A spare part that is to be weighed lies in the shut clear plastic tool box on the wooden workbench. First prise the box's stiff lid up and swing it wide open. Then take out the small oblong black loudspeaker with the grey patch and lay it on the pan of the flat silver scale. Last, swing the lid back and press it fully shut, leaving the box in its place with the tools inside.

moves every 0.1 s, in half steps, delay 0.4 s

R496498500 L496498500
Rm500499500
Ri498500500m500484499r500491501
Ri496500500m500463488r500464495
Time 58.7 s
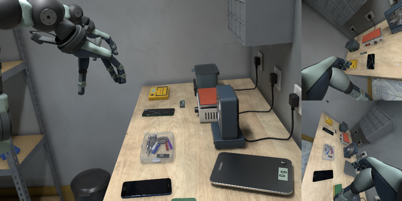C521 R466553418500600500576500565080t513490603i518589604m503590605r489590602e398502434 L448564547499600500424499435080t513510603i518411604m503411605r489410602e359515522

Ri496500500m501453468r502446473
Ri497500500m502464463r502456456
Rm502483472r502479460
hold
Rm500498494
Rm500500496r500500497
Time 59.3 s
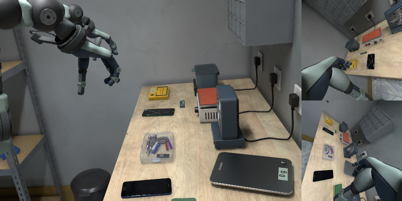C521 R465553418500600500576500565063t513490603i514589604m504541578r491537579e398502434 L448564547499600500424499436080t513510603i518411604m503411605r489410602e359514522

Lt506497501i500497499m500499500
Lt531478501i501492497m500492499r500497499
Lt549452489i503479488m500481496r499489496
Lt543430472i504473481m500470487r497477487
Lt511424460i504477481m500471483r496474483
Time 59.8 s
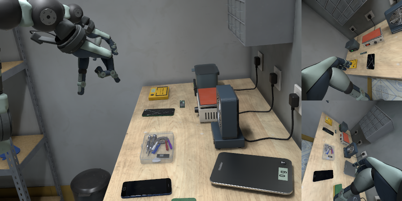C521 R465553418500600500576500565060t513489603i513589604m505537563r491534556e398502434 L448564547499600500424499436080t514510604i518411604m503410605r489410602e359514522

Lt489445468i502486486m500484489
Li501497497m500492493r499492493
Lt488491496i501498498m500498498r499497497
Lt495502505i501507506m500518512r500509507
Lt492509511i502516513m501567513r502545518
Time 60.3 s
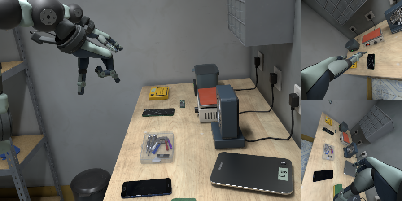C521 R465553418500600500576500565061t513489603i513589604m505537562r491534556e398502434 L448564547499600500424499436033t561425568i522382585m503376590r486383586e359515522

Lt486514513i502522515m501589481r506581497
Lt481515510m501569451r506575462
Lt484509504r508544451
Lt491503500i500506503r503510465
Lt498502501
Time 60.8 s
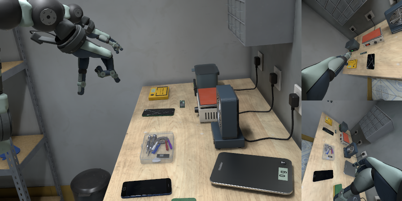C521 R465553418500600500576500565061t513489603i513589604m505537562r491534556e398502434 L448564547499600500424499436000t543423575i524396596m504437602r483426601e359514522

Lt500503501r500500495
Rt500504501i500497501 L499518493500508496500r500499498
Rt500507501i500493501 L501544478500522489500t500502500
Rt500508500i500490498 L501564468499532487500t499501500
Rt500507498i500494498 L501568463500536485500
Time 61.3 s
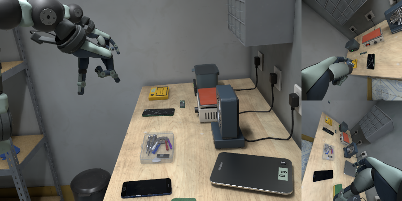C521 R465553418500600500576500565061t513489603i513589604m505537562r491534556e398502434 L448564547499600500424499436000t528432579i525407602m504466554r492469551e359514522

Rt500506495i500495494 L502568464500536485500
Rt500504494i500497495 L502568464500536485500
Rt500505498i500498500 L502568464500534485500
Rt500511500i500489499m500500498r500500498 L502568464500534485500
Rt500503499i500497499m500500499r501500500 L502566466500534485500
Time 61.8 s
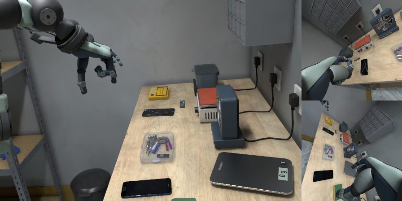C521 R465553418500600500576500565044t513500602i513578602m505537562r491534556e398502434 L450579539510599499410509458000t527435579i524408602m504467554r492468550e354515533

Rt499498497i500501497m500500501 L501568468500534485500
Rt500495497m500500501r500500501 L501568468500534485500
Rt500496499 L502568466500536485500
L503568467500534485500
L503568467500534485500
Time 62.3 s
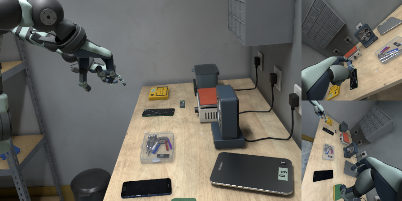C521 R465553418500600500576500565034t513507599i513572599m505537562r492533555e398502434 L452597530522597495403521487000t527435579i524408602m504467554r492468550e356522544

L503568468500534485500
L503568468500536485500e530576532
L503570467500536485500e532580527
L503568467500534485500e532580518
L503570467502534486500e533582510
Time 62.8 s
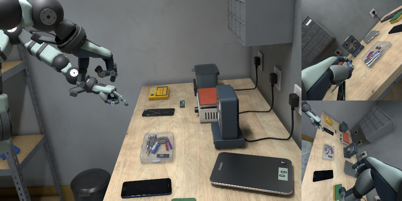C521 R466553418500600500576500565040t513503598i513575598m505537562r492534555e398502434 L454615521532594487408534518000t527435579i524408602m504467554r492468550e363536553

L503568467502534486500
L502550475501526487500
L498524488
L497502497499504497500
hold
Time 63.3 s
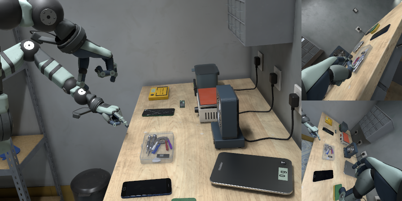C521 R465553418500600500576500565040t513503598i513575598m505537562r492534555e398502434 L456633512538589476423545545000t527435579i524408602m504467554r492468550e371556557

L497498501
hold
hold
L497498501
R496498500
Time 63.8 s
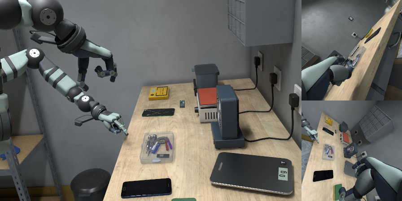C521 R465553418500600500576500565040t513503598i513575598m505537562r492534555e398502434 L456636510539588474427547549000t527435579i524408602m504467554r492468550e372560557

L496496500
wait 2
R496498500i501499501m500498500r500498500
Ri505495503m500498503r500499505
Ri505498503m499502507r500501507
Ri505512499m499503507r499501507
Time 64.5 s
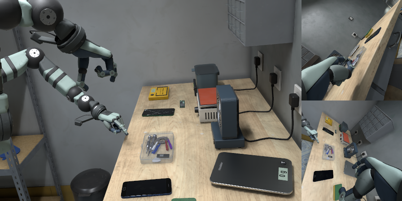C521 R465553418500600500576500565040t513503598i513575598m505537562r492533555e398502434 L456636510539588474427547549000t527435579i524408602m504467554r492468550e372560557

Ri503512499m499503507r499502507
Ri502512499m500504507r499503507
Ri501512497m500504507r499503507
Ri501512497m500505507r500504507
Ri501512496m500505507r500504507
Ri501512495m500506507r500505507
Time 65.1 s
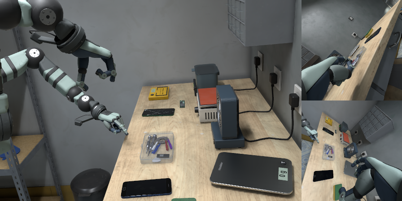C521 R465553418500600500576500565045t513503598i519583599m504538571r491534565e398502434 L456636510539588474427547549000t527435579i524408602m504467554r492468550e372560557

Ri501511494m500507506r500506507
Ri501511494m500507506r500506506
Ri501509494m500508506r500507506
Ri501507496m500508505r500507506
R499500502i500505496m500509505r499508505
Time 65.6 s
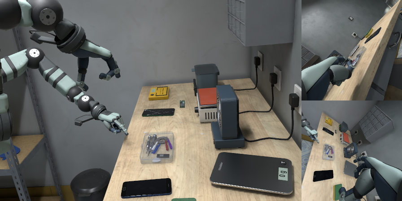C521 R465553418500600500576500565058t513503598i521601594m504546582r490540576e398502434 L456636510539588474427547549000t527435579i524408602m504467554r492468550e372560557

R507506505502502501500i500504498m500509504r499508505
R517514512503506503500i500504498m500510504r499509505
R527522518503508503500i500503498m500510503r500509504e518504503
R537532525504510506500i501504497m500510503r500510503e519504502 L497500501
R544542530506512507500i500504496m500511502r500510503e525506502
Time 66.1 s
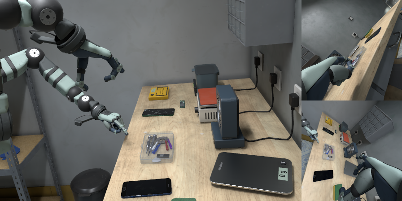C521 R466553418500600500576500565070t513503598i522613587m504558591r490551585e398502434 L456636510539588474427547549000t527435579i524408602m504467554r492468550e372560557

R549552534505516509500m500511501r499510502e533508505
R553562540505518509500m500511501r499510502e536510507
R555572545504520511500m499511500r499511501e541512507
R552584551502522510500m499511499r499511500e543514507
R548592555501524509500m500512499r499511500e544516508
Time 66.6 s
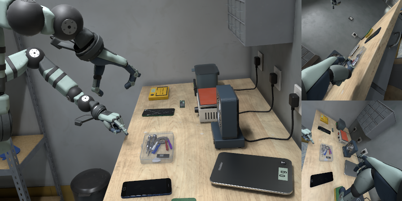C521 R475562424495600504582502558080t513503598i522620582m504574596r489565591e404503434 L456636510539588474427547549000t527435579i524408602m504467554r492468550e372560557

R540598559499524508500m500509499r499511499e546520509
R533604560499522508500m500506500r500510499e549524508
R523606562497522507500m500505500r500508499e551526509
R513608562493522506500m500504501r500506500e549526508
R502602562492522503500m500504501r500505500e546528509
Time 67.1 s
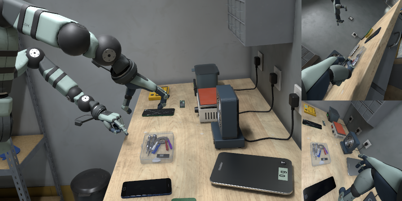C521 R489583437486599508591510541080t513503598i522621581m504592596r488582593e415507436 L456636510539588474427547549000t527435579i524408602m504467554r492468550e372560557

R491596561491518501500m500504500r500504500e546530509
R483586560490516498500m500504500r500504500e544532508
R477574558490514493500m500504500r499504500e543532507
R475560554491512492500m500504500r499504500e539532506
R472546551491508490500m500504500r499504500e538532503
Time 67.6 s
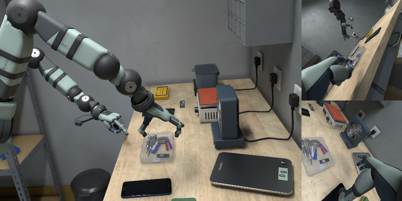C521 R494611453481598507596517522080t513503598i522621581m504599596r488594592e427514437 L456636510539588474427547549000t527435579i524408602m504467554r492468550e372560557

R472534549494506489500m500504500r500504500e534532502
R471522547495504487500m500504500r500504500e532532503
R476510542496502485500m500504499r500504499e527530503
R477500538498500484500m500504499r500504499e525526502
R479492534498500484500m500504499r500504499e523526501
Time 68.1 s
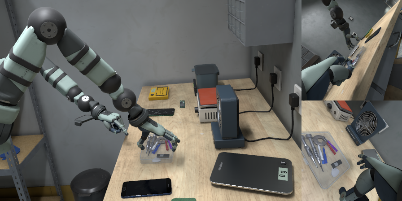C521 R488628467487599501599513511080t513503598i522621581m504606596r487600592e437521438 L456636510539588474427547549000t527435579i524408602m504467554r492468550e372560557

R482486532500500485500m500504499r500504499e522524501
R486484527502500486500m500504499r500504499e518522499
R491482522501500487500m500504499r500504498e515518500
R490482518500500489500m500504499r500504498e513516501
R494482515502500490500m500504498r499504498e509512499
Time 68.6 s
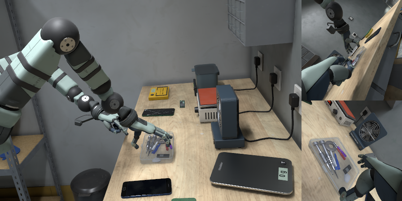C521 R483630478501600499600500510080t513503598i522621581m504612595r487607591e443527437 L456636510539588474427547549000t527435579i524408602m504467554r492468550e372560557

R493486510503498493500m500504498e507510499
R495490507m500504497r499503498e504506500
Rm500504498r500503498e503504503
R497498501m500504498r500503498
Rm500503498r500503498
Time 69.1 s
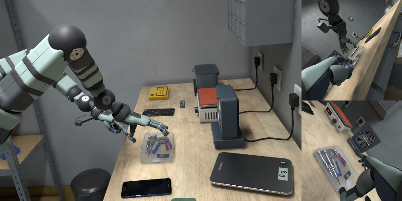C521 R482626483511599501599489510080t513503598i522621581m504619593r486613588e446531436 L456636510539588474427547549000t527435579i524408602m504467554r492468550e372560557

Rm500504497r500503498
Rm500504496
Rr500502498
Rr500503498
hold
hold
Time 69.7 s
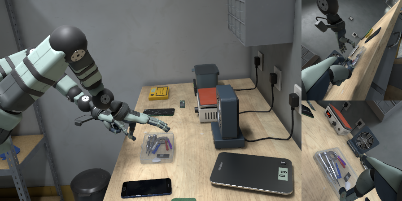C521 R482625484511599502599488510080t513503598i522621581m504628587r485619584e446531436 L456636510539588474427547549000t527435579i524408602m504467554r492468550e372560557

hold
R498522499499500497500r500501498
R499544497500500496500
R499556497r500502497
R499554497499500497500
